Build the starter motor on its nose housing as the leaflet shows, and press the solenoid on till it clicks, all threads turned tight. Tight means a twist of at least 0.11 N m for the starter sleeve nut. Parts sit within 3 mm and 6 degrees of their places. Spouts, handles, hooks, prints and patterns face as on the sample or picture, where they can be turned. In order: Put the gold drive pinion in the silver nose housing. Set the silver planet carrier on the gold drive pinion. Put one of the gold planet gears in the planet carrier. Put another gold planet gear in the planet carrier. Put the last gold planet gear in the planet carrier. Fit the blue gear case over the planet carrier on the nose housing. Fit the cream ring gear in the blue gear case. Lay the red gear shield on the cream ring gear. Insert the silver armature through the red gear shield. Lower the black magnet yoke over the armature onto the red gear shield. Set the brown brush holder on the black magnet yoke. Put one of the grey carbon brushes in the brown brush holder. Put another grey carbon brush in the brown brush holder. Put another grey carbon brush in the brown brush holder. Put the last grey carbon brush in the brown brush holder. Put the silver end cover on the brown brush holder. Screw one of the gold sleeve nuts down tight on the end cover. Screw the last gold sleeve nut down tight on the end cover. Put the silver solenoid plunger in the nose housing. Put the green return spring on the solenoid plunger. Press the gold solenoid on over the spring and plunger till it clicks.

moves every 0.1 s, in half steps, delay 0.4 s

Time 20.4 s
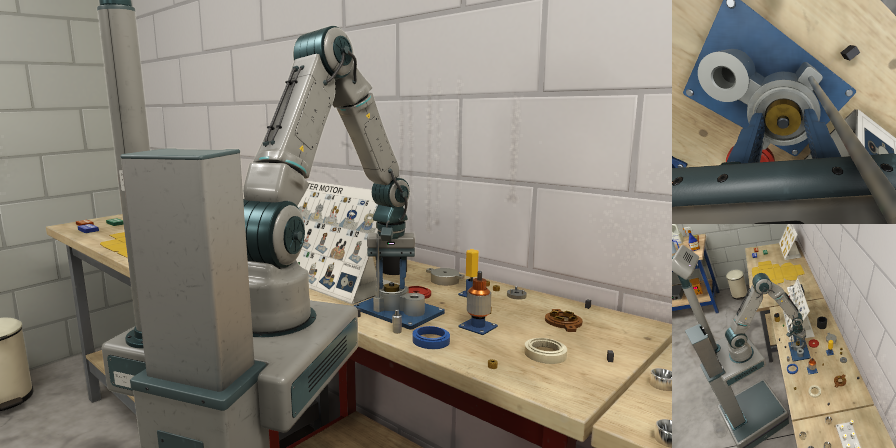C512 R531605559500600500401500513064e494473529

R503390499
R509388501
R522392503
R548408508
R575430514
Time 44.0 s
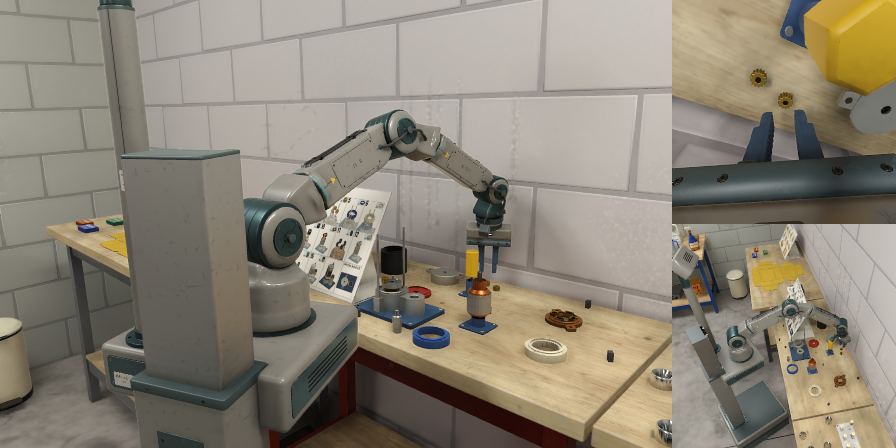C512 R600609595506599516406500534021e529515543

R496524499
R496532499
R498532499
R500526500
R500518500
R500510500
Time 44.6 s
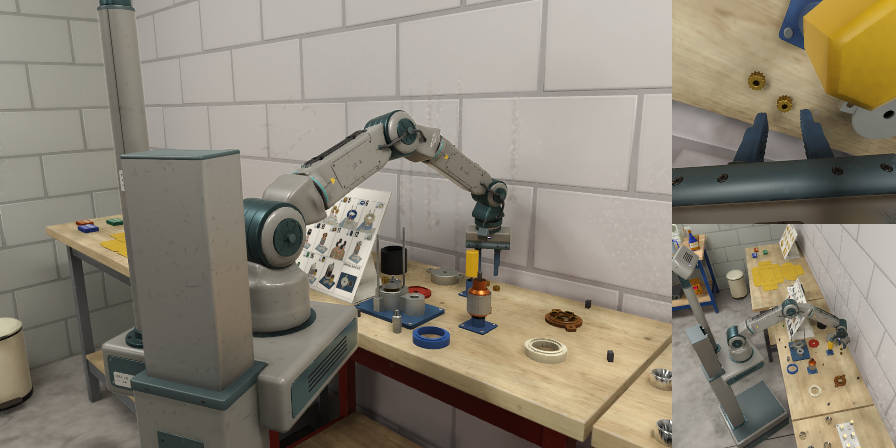C512 R600613594506598516406500534033e529516544

R500504500
hold
hold
hold
R500500500500500500467
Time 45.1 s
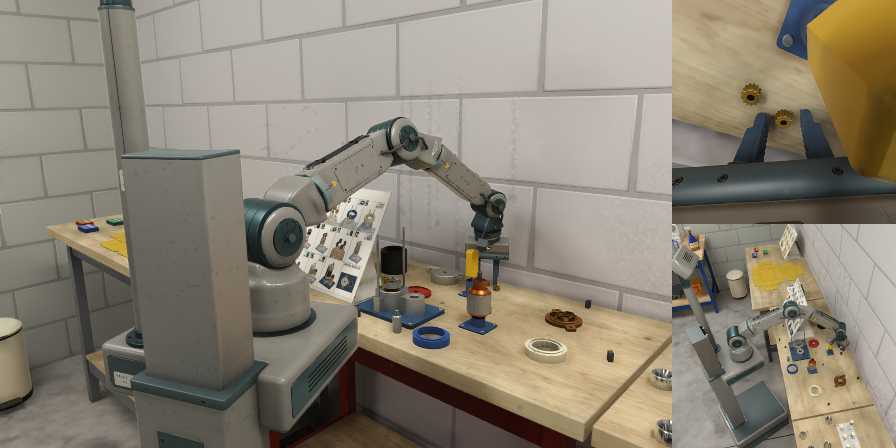C512 R600618594506598516406500534033e530519544

hold
hold
hold
R500492500
R500480500
R500458500e490478501
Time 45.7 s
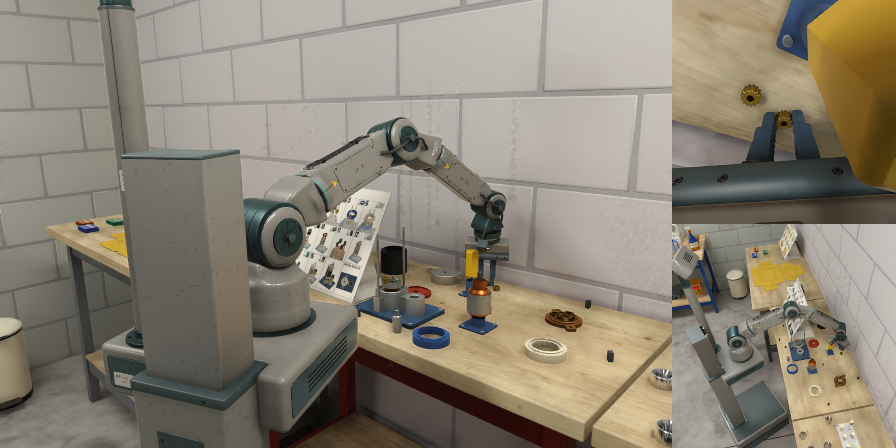C512 R600619594506598516406500534015e530519544

R500434500e485466497
R497412498500498500500e481452489
R490398493500494500500e478442485
R477396487499490502500
R465400481499484502500
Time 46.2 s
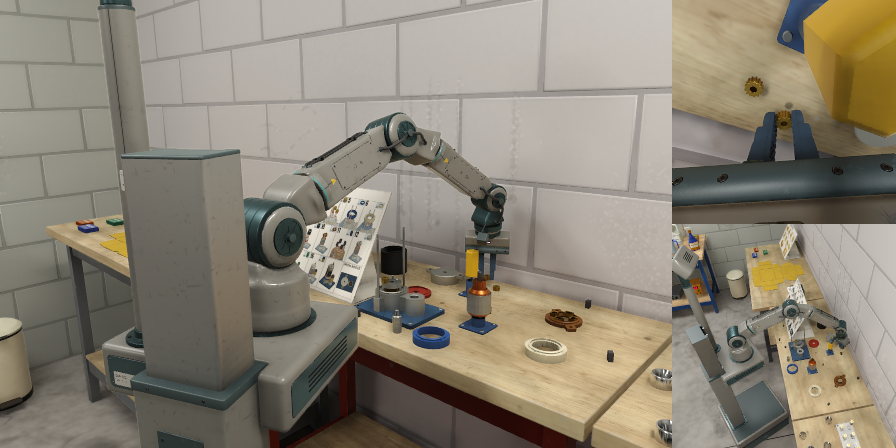C512 R600610594506598516406500534015e528514544

R451408472500476500500
R440416464500470500500
R429428459500466500500
R425440457499464502500
R424450456499462502500
